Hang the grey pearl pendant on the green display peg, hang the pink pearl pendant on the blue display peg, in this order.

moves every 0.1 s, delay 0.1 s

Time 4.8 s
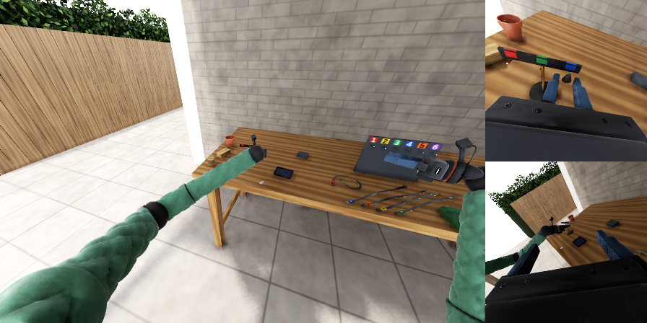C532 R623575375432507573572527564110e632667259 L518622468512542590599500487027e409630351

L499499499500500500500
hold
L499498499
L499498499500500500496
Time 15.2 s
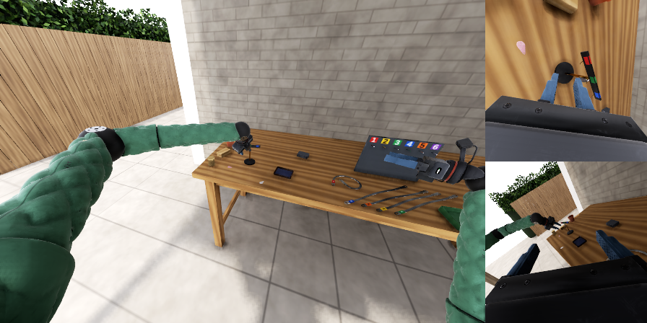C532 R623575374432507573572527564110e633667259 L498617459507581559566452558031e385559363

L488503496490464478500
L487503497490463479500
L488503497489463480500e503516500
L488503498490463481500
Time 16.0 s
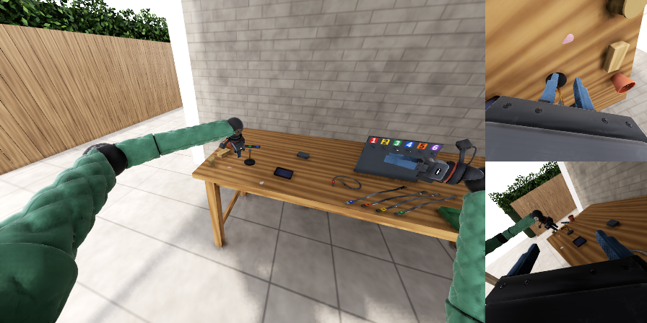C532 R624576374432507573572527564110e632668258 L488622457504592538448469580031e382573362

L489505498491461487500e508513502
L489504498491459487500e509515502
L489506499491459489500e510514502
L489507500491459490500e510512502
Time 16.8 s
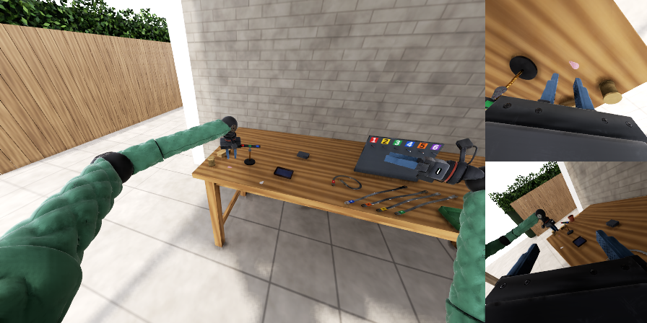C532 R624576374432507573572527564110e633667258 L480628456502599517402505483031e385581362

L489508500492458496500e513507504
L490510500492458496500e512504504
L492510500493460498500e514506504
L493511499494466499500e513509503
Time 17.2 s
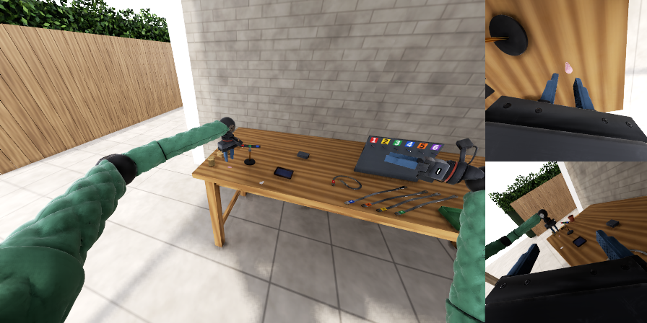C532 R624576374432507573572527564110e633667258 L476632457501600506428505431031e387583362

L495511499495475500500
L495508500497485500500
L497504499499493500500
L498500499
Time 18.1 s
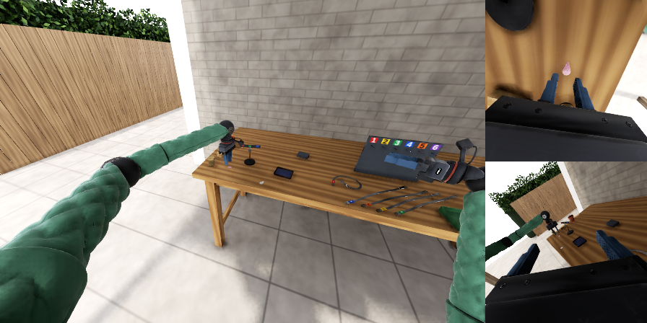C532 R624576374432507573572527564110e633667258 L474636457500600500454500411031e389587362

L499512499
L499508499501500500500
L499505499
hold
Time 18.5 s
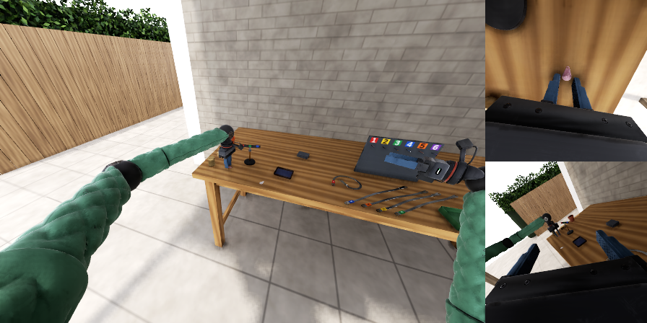C532 R624576374432507573572527564110e633667258 L474643457500600500453500412025e389590362

L499500499
L499499499500500500495
hold
hold
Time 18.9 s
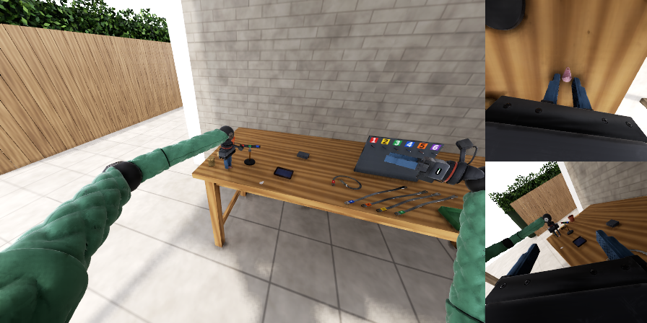C532 R624576374432507573572527564110e633667258 L474644457500600500453500412025e389590362

hold
L499499499500500500496
hold
hold
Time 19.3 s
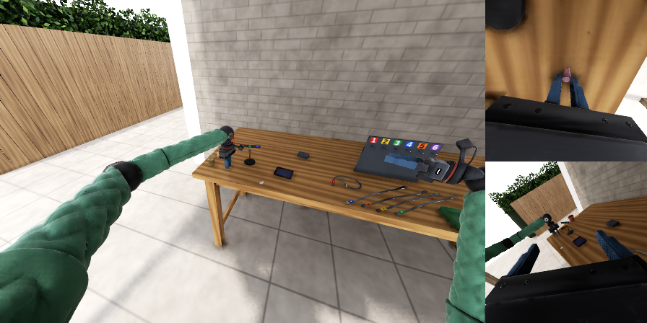C532 R624576374432507573572527564110e633667258 L474644457500600500453500412018e390590362

hold
L499499499500500500497
L499498499
L499497499503500504500
L499497499506500509500
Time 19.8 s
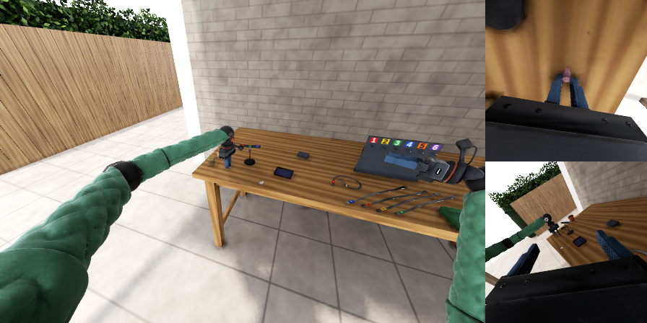C532 R624576374432507573572527564110e633667258 L474644457500600500453500411018e390590362

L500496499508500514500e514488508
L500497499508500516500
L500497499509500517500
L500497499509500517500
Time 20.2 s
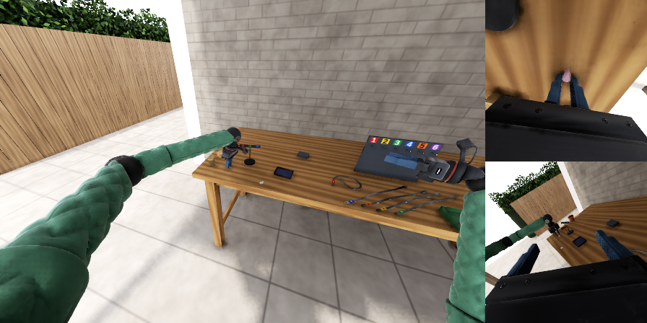C532 R624575374432507573572527564110e633667258 L474643457480597511453500412018e392586364

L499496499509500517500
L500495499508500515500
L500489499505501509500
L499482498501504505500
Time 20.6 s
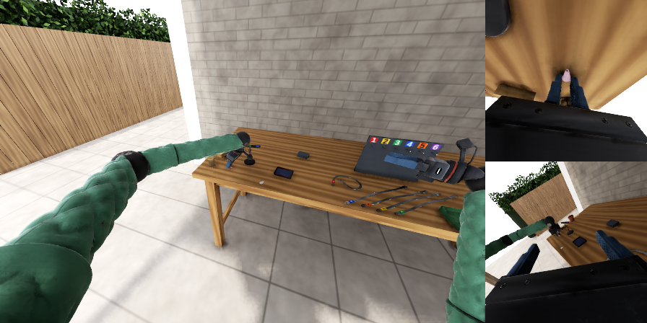C532 R623575374432507573572527564110e632667258 L474642457459589522453500412018e397582366

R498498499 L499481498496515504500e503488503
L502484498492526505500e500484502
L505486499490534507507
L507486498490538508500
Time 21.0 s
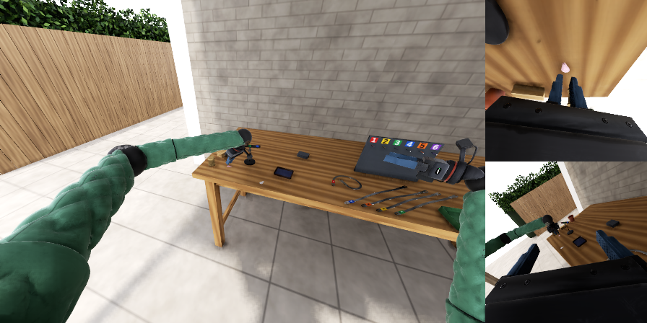C532 R623575374432507573572527564110e632667258 L475636457459587526437493423015e396577366

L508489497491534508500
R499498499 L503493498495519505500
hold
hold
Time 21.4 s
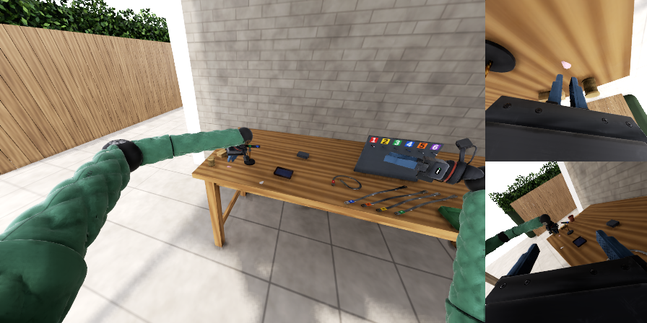C532 R623575374432507573572527564110e632667259 L477632456463587533412478459015e394572366

L499498499500499499515
L498496499498494497500
L497494500495488493500
L495495501492482489500
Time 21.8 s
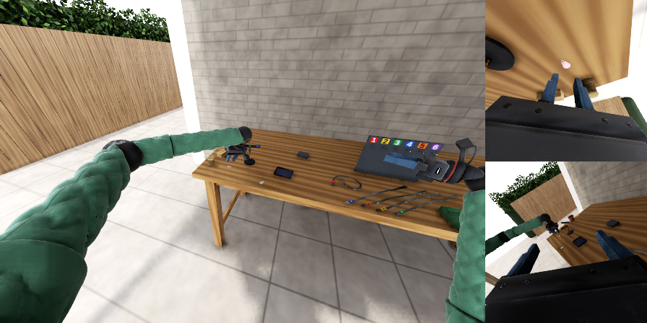C532 R623575374432507573572527564110e633667258 L477632456463588531413479456030e394572366

L493498501492478486500
L492503502492476484500
L492506502493475483500e502517498
L493509502495475483500e499517497
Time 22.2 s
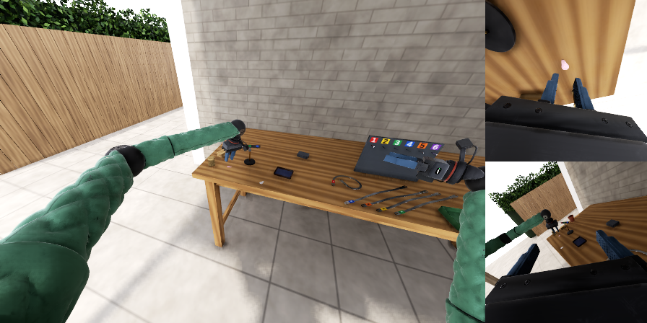C532 R623575374432507573572527564110e632667258 L475631457474596511426488434030e394577366

L493511501497476483500
L495513500498481486500
L496513500499486489500
L499508500499493494500
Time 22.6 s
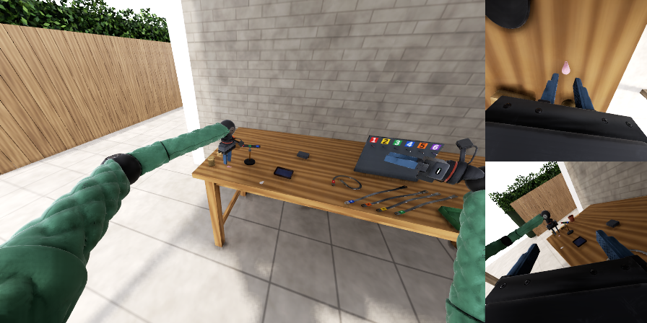C532 R623575374432507573572527564110e633667258 L473637458497600500452499412030e390583363

L498502500500497498500
L499498499
hold
L499500499500500500494
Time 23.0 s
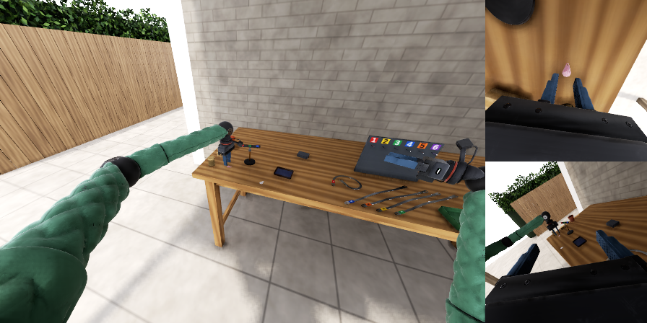C532 R623575374432507573572527564110e633667258 L473639458500600500455500410030e389586362

L499506499
L500512499
L500513499
L500509499500499499500
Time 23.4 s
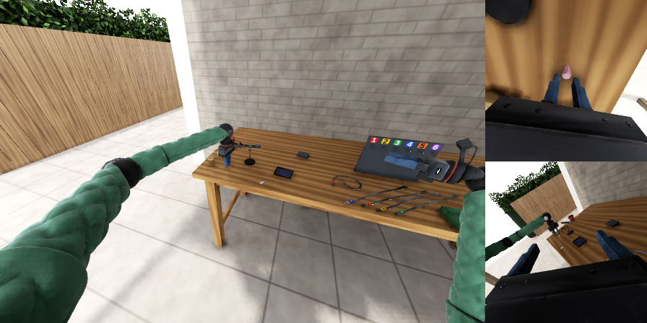C532 R623575374432507573572527564110e633667258 L473642458500600500456500410024e389587362

hold
L499500499
L499499499
L499499499500500500496
hold
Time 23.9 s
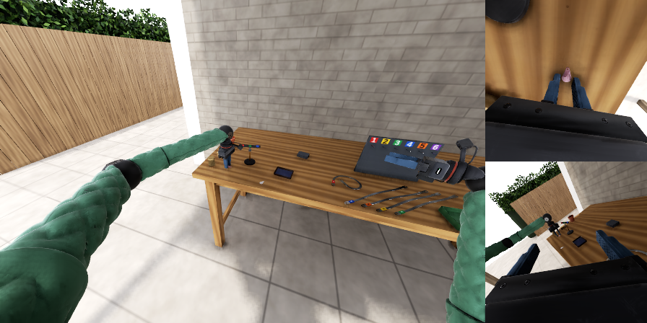C532 R623575374432507573572527564110e633667258 L473644458500600500456500410024e390589362

hold
hold
L499499499500500500495
hold
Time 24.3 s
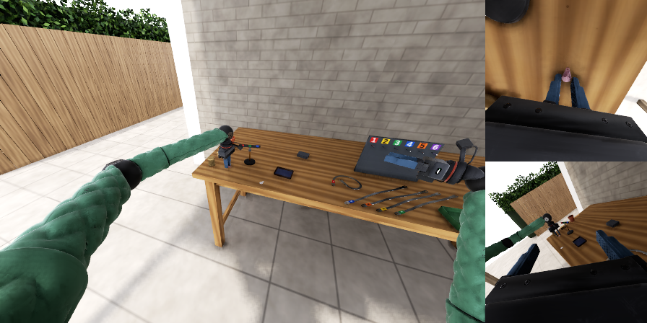C532 R623575374432507573572527564110e633667258 L473644458500600500456500410020e390589362

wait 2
L499498499
L499497499501500501500
L499497499503500505500
L500497499505500509500
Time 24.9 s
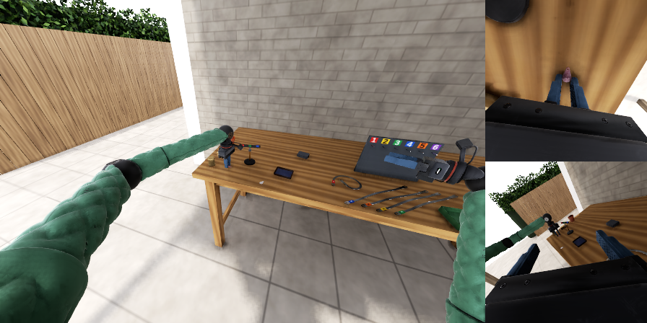C532 R623575374432507573572527564110e633667258 L473644458500600500456500410018e390589362

L500497499507500513500
L500497499508500516500e517489508
L500497499508500517500
L500496499509500518500
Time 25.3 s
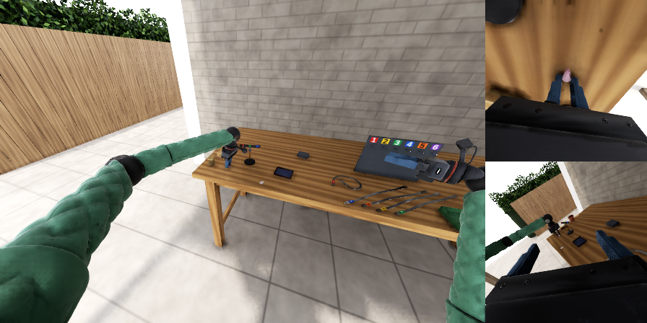C532 R623575374432507573572527564110e633667258 L473643458480597510456500410018e392585364

L499497498508500517500
L500495499508500515500
L499490499505500510500
L499484499
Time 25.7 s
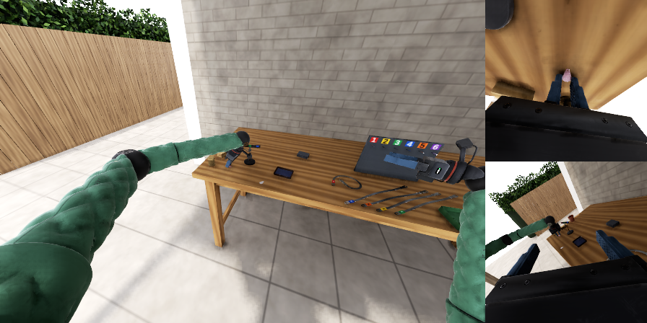C532 R623575374432507573572527564110e633667258 L473642458459589521456500410018e397581366

L499485499
R498498499
hold
hold
hold
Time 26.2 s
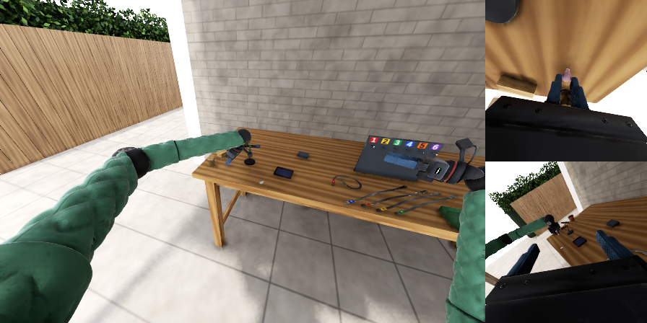C532 R623575374432507573572527564110e633667258 L473638458457588521456500410018e398579367

R499498499
L499497499499505501500e506498502
L500494499497513502500
L502489499494522504500
L503487498491531506500e499488501
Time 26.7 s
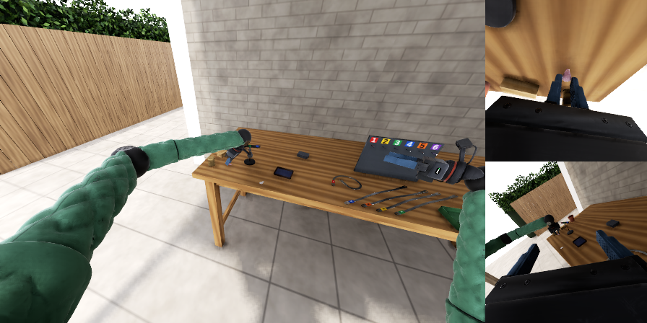C532 R623576374432507573572527564110e632667258 L473638458458588523449498414018e397577367

L506486498490536507500e500484502
L507487497490539509500e499486501
L509488497491539510500e500486501
L510489497491539511500
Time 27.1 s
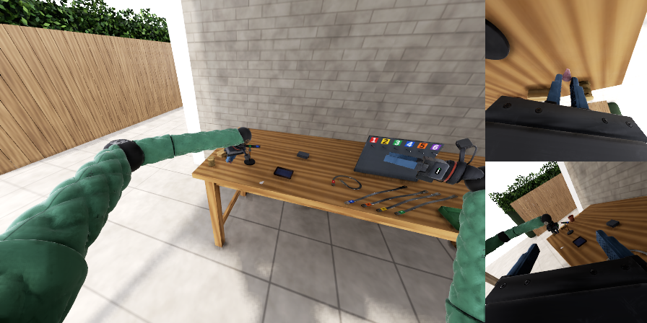C532 R623575374432507573572527564110e632667258 L475633458461587530420484442018e394571366

L510489497491538512500
L511489497491538513500
L511489497492538514500e505485502
L511490497493538514500e506484503
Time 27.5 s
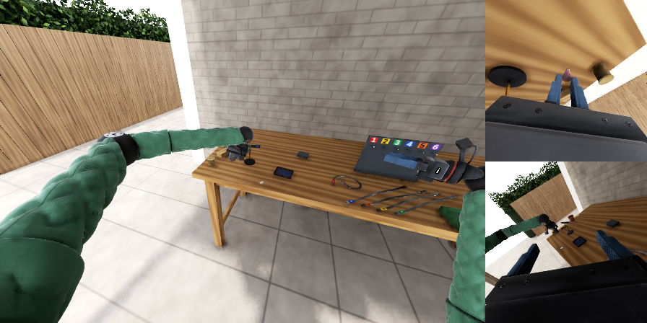C532 R623575374432507573572527564110e633667258 L480629457466585540407462502018e393564366

L511490496494538515500e505486502
Re500499502 L512491497494538516500e505487502
L513491497495537517500e507487502
L513492497496536518500e508487502
